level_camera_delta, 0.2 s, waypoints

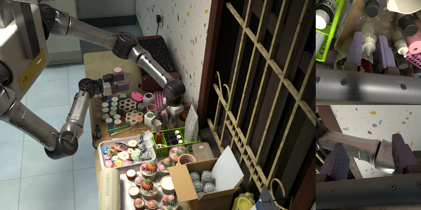R -130 1076 1360, 94 0 34, -34 0 94, 67. L 99 1193 1240, 0 100 1, -53 -1 85, 20. Base. Camera 1279, 2 67 74, 100 -3 0

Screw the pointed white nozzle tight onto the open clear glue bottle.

R501501499500499500500 L500530500499501500488 B500500500
